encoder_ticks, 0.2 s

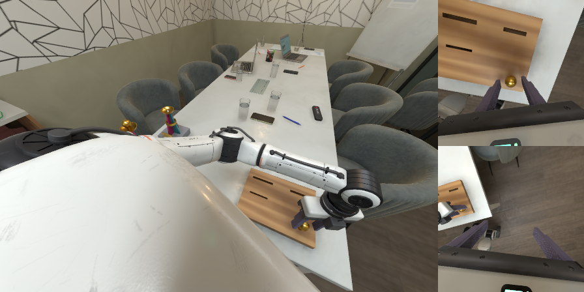R joints 113 58 -94 92 -77 105 -145, 465 -344 343, 0 0 -100, 0 -100 0, 128. L joints 61 6 -77 83 60 -95 116, 431 -27 62, 0 -1 -100, 69 -72 0, 58. Torso joints 379. Base. Head 48 47. Camera 123 60 597, 46 51 -73, 75 -67 0
3332,2711,974,3094,1169,3238,398,128,2737,2117,1176,2991,2727,969,3366,58,379,0,0,2048,2597,2581

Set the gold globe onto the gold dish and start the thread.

3332,2711,974,3095,1169,3238,399,128,2728,2118,1172,2987,2720,980,3362,58,378,0,0,2048,2597,2581
